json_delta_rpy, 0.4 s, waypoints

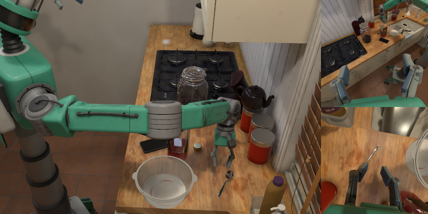R 515 -588 99, -22 -23 -95, -72 69 -1, 35. L 399 296 473, 27 -78 -56, -91 -40 12, 116. Base. Camera -172 -1115 996, 48 63 -60, 79 -61 -1

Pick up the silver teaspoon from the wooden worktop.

{"right": {"position": {"x": 8.5, "y": -25.1, "z": -55.3}, "rotation": {"roll": 0.8, "pitch": 0.1, "yaw": -22.8}}, "left": {"position": {"x": 0.0, "y": 0.1, "z": -0.2}, "rotation": {"roll": -0.1, "pitch": 0.0, "yaw": 0.0}}, "base": {"forward": 0.0, "left": -0.1, "turn_left": 0.0}}
